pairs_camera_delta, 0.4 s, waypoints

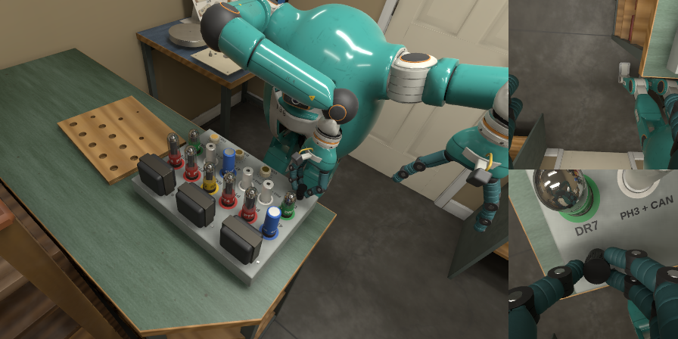R 126 48 737, -20 75 63, -59 -61 53, 16, tips 0 -16 146, 12 18 147, -12 18 147. L 332 50 521, -11 68 73, -79 -50 35, 126, tips 0 75 145, 12 -74 147, -12 -74 147. Base. Camera 650, 11 -68 -73

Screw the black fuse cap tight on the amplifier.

R: position x=-2 y=+0 z=-1 rotation rx=-9.3 ry=+33.5 rz=+28.1 grip=-16 thumb thumb_x=+0 thumb_y=+13 thumb_z=-6 index index_x=+0 index_y=-13 index_z=-5 middle middle_x=+0 middle_y=-13 middle_z=-5 | L: position x=+0 y=+0 z=+0 | base forward=+0 left=+0 turn_left=+0.0
